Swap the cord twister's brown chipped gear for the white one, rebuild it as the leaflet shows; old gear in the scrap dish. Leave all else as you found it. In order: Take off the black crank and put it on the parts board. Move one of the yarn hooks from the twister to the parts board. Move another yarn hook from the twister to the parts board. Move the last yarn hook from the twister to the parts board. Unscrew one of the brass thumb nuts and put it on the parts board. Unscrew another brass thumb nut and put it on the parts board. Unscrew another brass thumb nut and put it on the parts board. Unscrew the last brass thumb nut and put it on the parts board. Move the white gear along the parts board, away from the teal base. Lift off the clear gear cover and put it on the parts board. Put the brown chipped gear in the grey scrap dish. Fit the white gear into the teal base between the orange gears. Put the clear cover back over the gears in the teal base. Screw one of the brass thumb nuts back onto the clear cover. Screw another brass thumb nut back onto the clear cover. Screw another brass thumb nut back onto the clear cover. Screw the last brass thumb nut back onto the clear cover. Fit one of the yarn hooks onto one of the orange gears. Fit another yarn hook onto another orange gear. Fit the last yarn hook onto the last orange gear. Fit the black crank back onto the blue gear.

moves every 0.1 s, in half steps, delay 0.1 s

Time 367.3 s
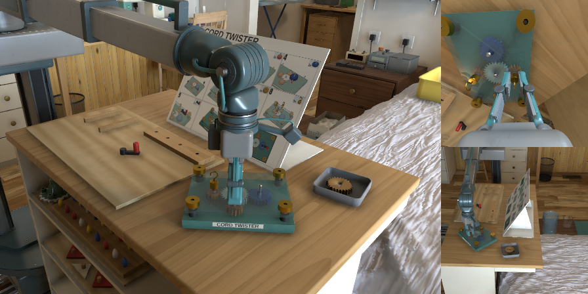C526 R509591390501600500495500400015e490533406

R500508500
R500498500
R500492500
R500490500
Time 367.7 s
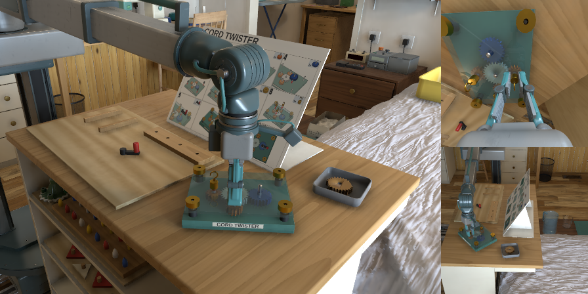C526 R509592390500600500495500400015e490533406

hold
hold
R500496500500500500517
R500498500
hold
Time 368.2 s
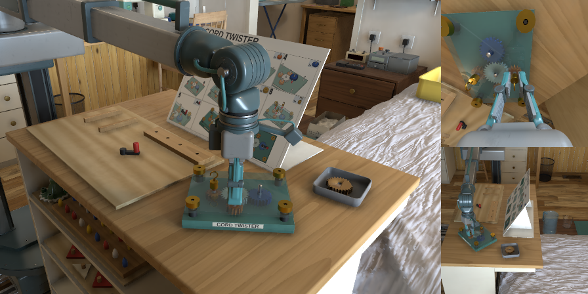C526 R509591390500600500495500400015e490532406

hold
R500502500
hold
hold
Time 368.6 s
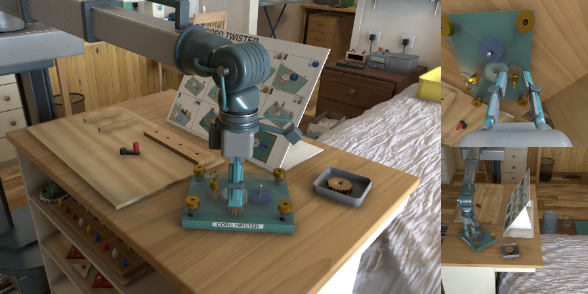C526 R509591390500600500495500400032e490532406

hold
hold
R498472501
R493444505
R470434528
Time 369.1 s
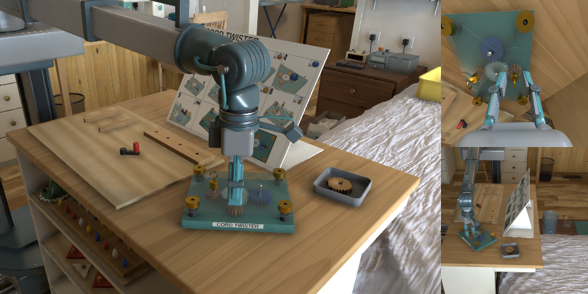C526 R509590390500600500495500400032e490531406

R442448552
R420474575
R407494586
R403510592
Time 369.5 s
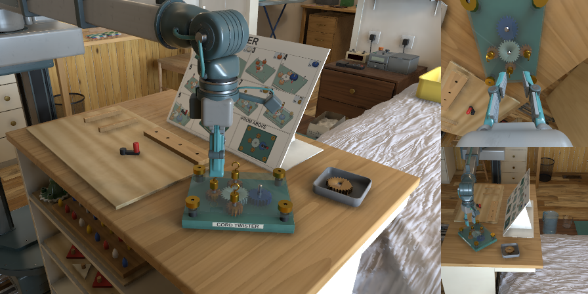C526 R499580399500600500495500400032e482523414

R401514592499502498500
R401514592
R400512590
R400514590
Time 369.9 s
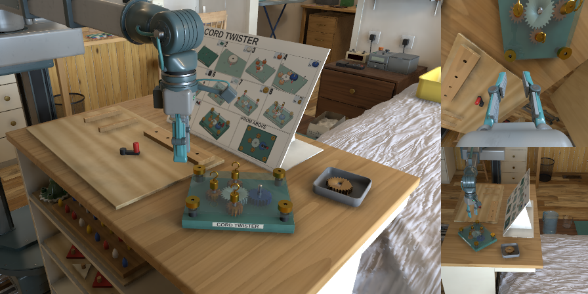C526 R483582414501600500495500400032e463524430

R401514592
R401514592
R401514592501500502503
R400514590501500502503
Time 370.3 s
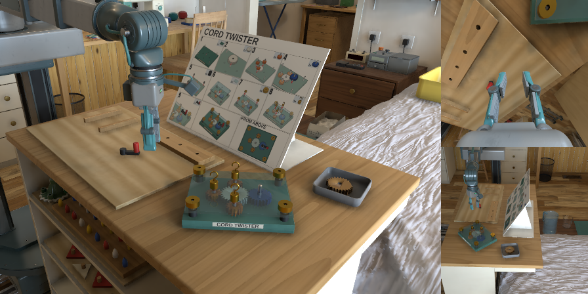C526 R463585432501600500495500400032e445526446

R404512589501500502503
R417510576
R436508559
R461506535
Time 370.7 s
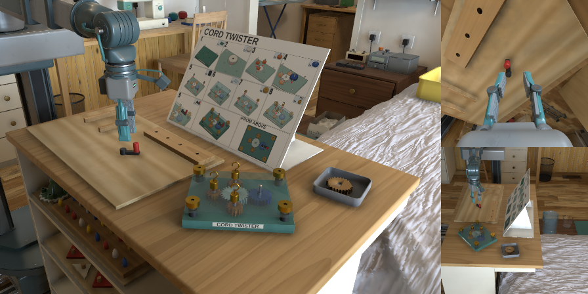C526 R447587447501600500495500400035e429528462

hold
hold
hold
R500516500
R500532500
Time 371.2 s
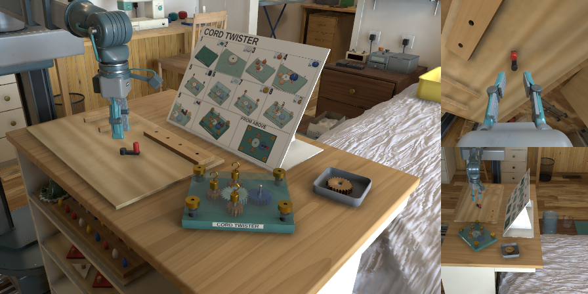C526 R443588450500600500495500400035e424528466

R500548500
R500554500500498500500
R500548500
R500538500
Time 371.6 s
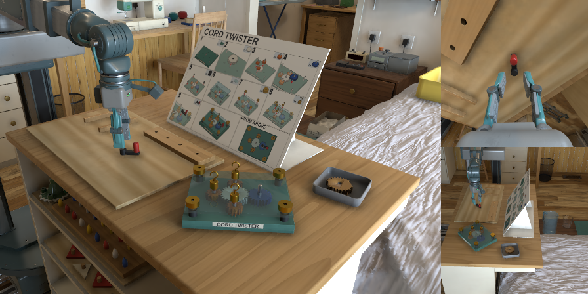C526 R443595450500600500495500400035e424534466

R500522500
hold
R500504500
hold
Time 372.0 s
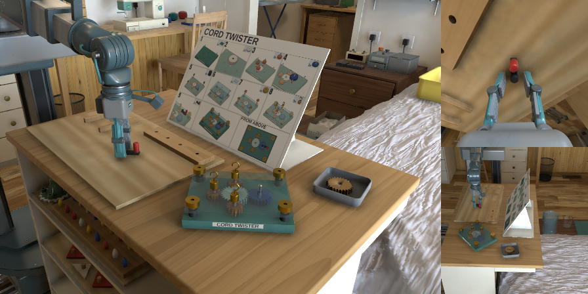C526 R443600450500600500495500400035e424538466

R500500500500500500465
hold
hold
hold
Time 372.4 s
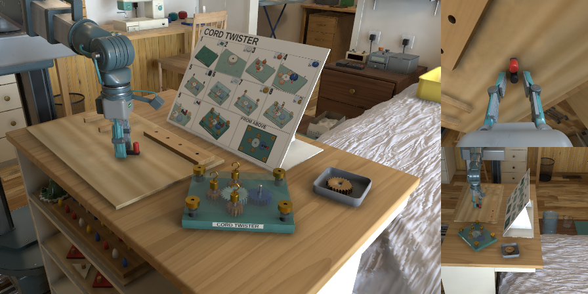C526 R443600450500600500495500400028e424539466

hold
hold
hold
hold
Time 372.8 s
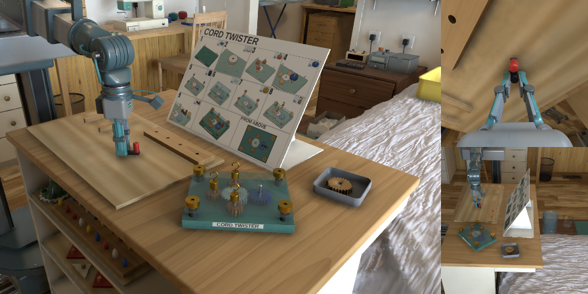C526 R443600450500600500495500400015e424538466

hold
hold
R500474500
R504446499
R521422488
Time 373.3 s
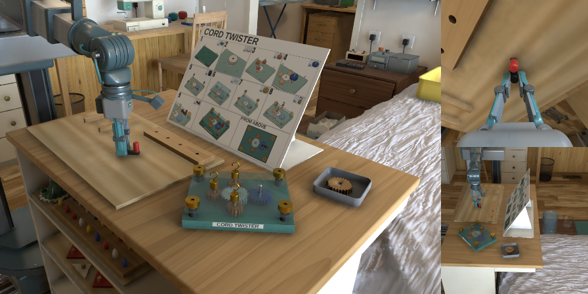C526 R443599450500600500495500400015e424538466

R543418472
R573438453
R593464439
R605482431
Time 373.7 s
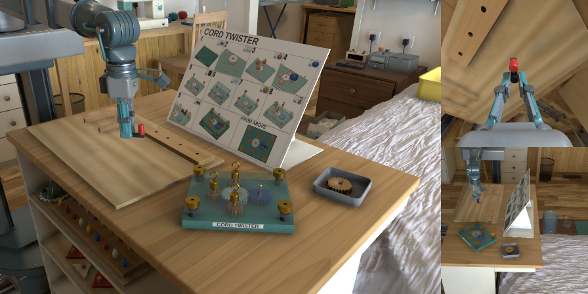C526 R450586446500600500495500400015e430527462

R610488427
R608490428
R609492430
R609492430
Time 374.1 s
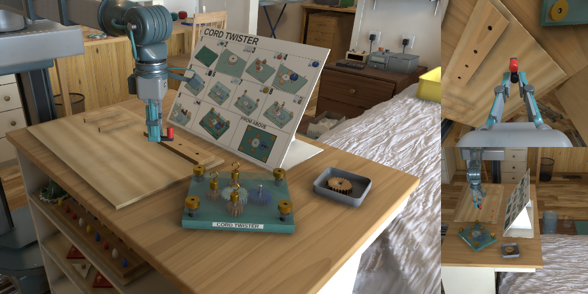C526 R469583434500600500495500400015e449525449

R609490430
R609490430
R609490430
R609490430
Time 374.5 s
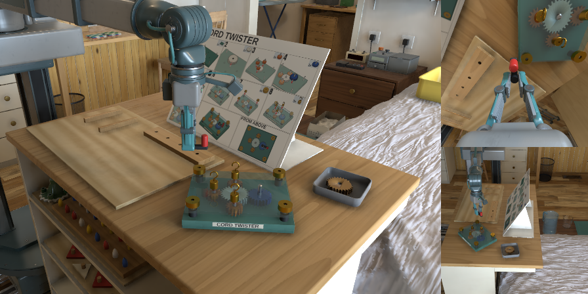C526 R488581421500600500495500400015e469523436

R608490428
R606490428
R603490432
R588492443500500500500
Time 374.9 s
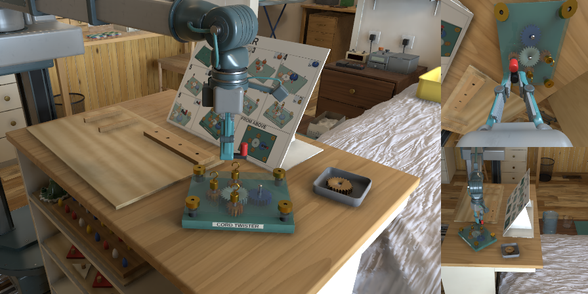C526 R508580408500600500495500400015e488522423

R569494454
R539496473
R517498488
hold
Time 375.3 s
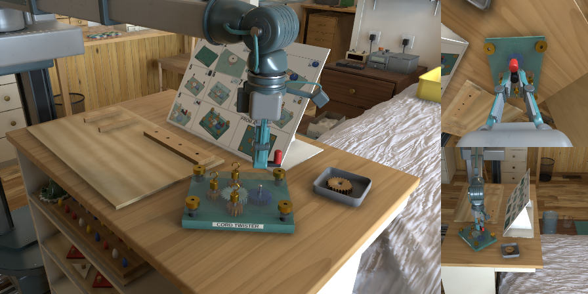C526 R521578399499600500495500400015e501521414

hold
hold
R500524500
R500546500
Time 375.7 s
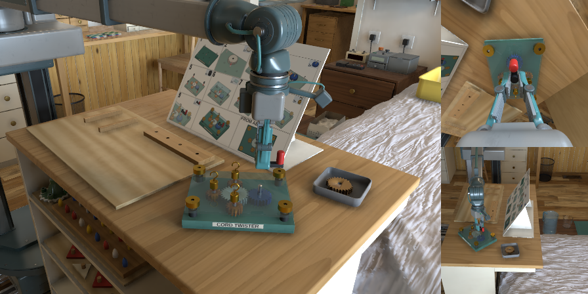C526 R521578399500600500495500400015e501521414

R500558500
R500554500
R500544500
R500540500
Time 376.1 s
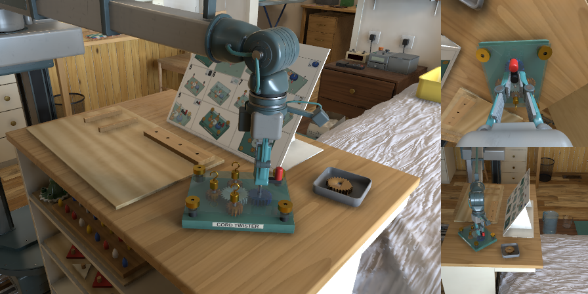C526 R521587399500600500495500400015e502528414

R500536500
R500532500
R500530500
hold
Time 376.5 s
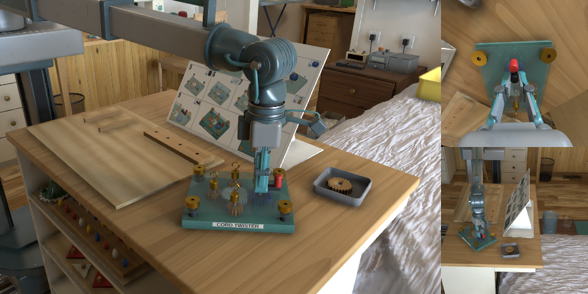C526 R521591399500600500495500400015e502533414

R500520500
R500510500
R500502500
R500494500
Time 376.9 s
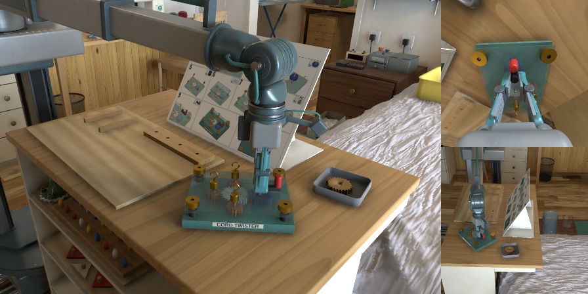C526 R521591399500600500495500400015e502533414

R500492500
hold
hold
hold
R500500500500500500517
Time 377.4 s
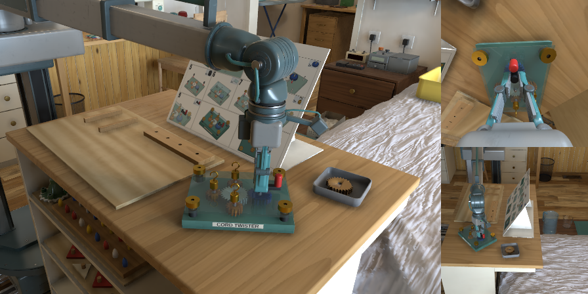C526 R521591399500600500495500400015e502532414

R500502500
R500504500
hold
hold
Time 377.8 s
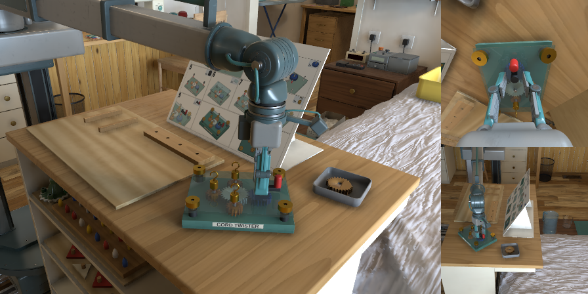C526 R521591399500600500495500400032e502532414

hold
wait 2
R498472501
R494440502500500500514
R476412517
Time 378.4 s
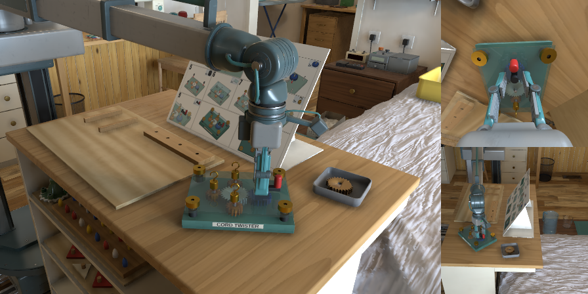C526 R521590399500600500495500400032e502531414

R456402532501500502533
R433406551
R420416560500500500533
R411422567
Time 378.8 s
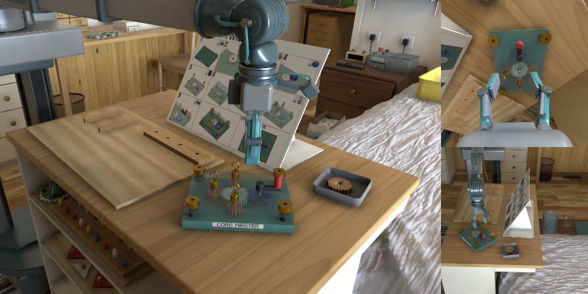C526 R515574404499600500495500400065e495517419

R413426565502500499522
R424436556
R443452543
R467472527
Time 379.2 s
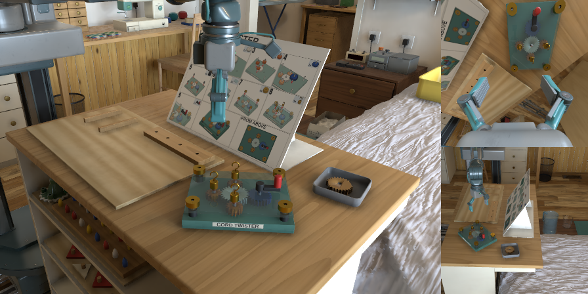C526 R500560415500600500495500400096e480505430

R485488512
hold
hold
hold
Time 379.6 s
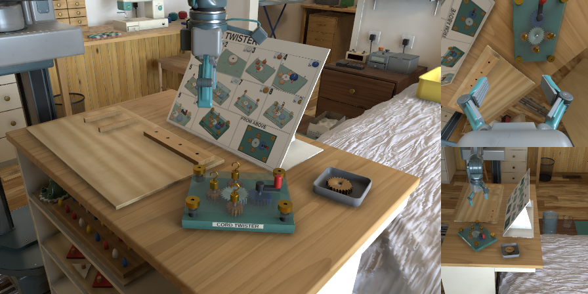C526 R495557419500600501495501400096e475502434

hold
hold
hold
hold
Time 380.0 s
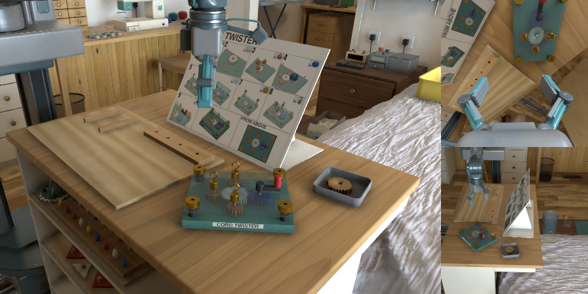C526 R495557419500600501495501400096e476502433

hold
hold
hold
hold
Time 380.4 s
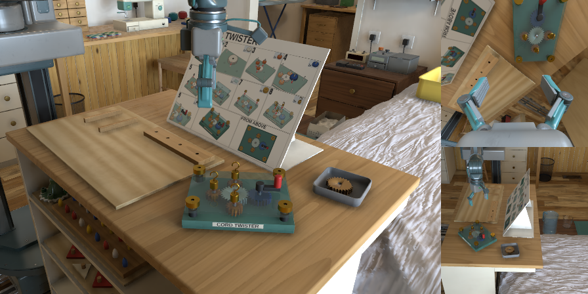C526 R495557419500600501495501400096e476502433

done
